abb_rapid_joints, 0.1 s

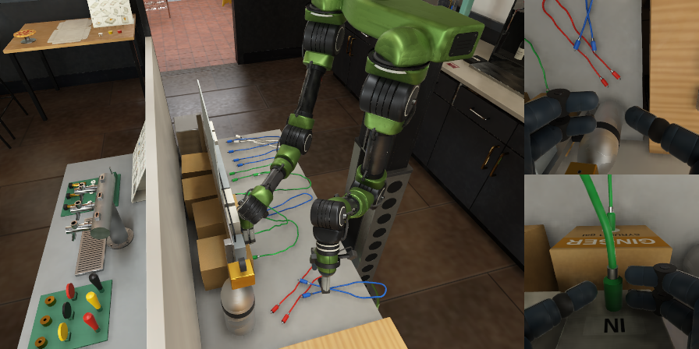R joints -47 26 59 -33 -109 -50, 471 103 191, 7 0 -100, -7 100 -1, 23, tips 0 -21 129, 12 19 131, -12 19 130. L joints 38 -10 135 -18 -99 -145, 310 421 350, 0 -18 -98, 19 97 -18, 22, tips 0 20 130, 12 -19 131, -12 -20 130. Torso joints 816. Base. Camera 591 912 1229, -17 -73 -66, -97 25 -2
T_ROB_R: MoveAbsJ [-46.8,26.5,58.9,-32.9,-109.5,-50.2], vmax, fine, tool0;
T_ROB_R: g_MoveTo 23.0;
T_ROB_R: Set_thumb [0.0,-20.9,129.3];
T_ROB_R: Set_index [11.5,19.4,130.5];
T_ROB_R: Set_middle [-11.5,18.9,130.2];
T_ROB_L: MoveAbsJ [38.4,-10.4,134.5,-17.9,-99.0,-145.4], vmax, fine, tool0;
T_ROB_L: g_MoveTo 22.4;
T_ROB_L: Set_thumb [0.0,20.0,129.6];
T_ROB_L: Set_index [11.5,-19.2,130.6];
T_ROB_L: Set_middle [-11.5,-19.7,130.5];
Set_torso [816.1];
Set_base [0.0,0.0,0.0];

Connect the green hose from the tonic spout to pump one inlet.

T_ROB_R: MoveAbsJ [-47.4,23.3,67.8,-33.6,-112.8,-53.2], vmax, fine, tool0;
T_ROB_R: g_MoveTo 22.7;
T_ROB_R: Set_thumb [0.0,-20.7,129.2];
T_ROB_R: Set_index [11.5,19.3,130.6];
T_ROB_R: Set_middle [-11.5,18.8,130.3];
T_ROB_L: MoveAbsJ [38.4,-10.5,134.6,-17.9,-99.0,-145.4], vmax, fine, tool0;
T_ROB_L: g_MoveTo 22.6;
T_ROB_L: Set_thumb [0.0,20.0,129.7];
T_ROB_L: Set_index [11.5,-19.1,130.7];
T_ROB_L: Set_middle [-11.5,-20.0,130.3];
